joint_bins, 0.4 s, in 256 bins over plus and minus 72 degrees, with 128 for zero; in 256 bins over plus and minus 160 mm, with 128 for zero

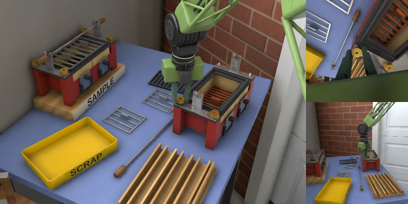R joints -1 38 100 0 42 -167, 867 19 126, 0 0 -100, -20 -98 0, 26. Torso joints 560. Base. Camera 65 416 797, 74 -29 -60, -35 -94 1

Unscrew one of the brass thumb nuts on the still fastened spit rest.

128 128 128 128 128 127 102 128 128 128 128
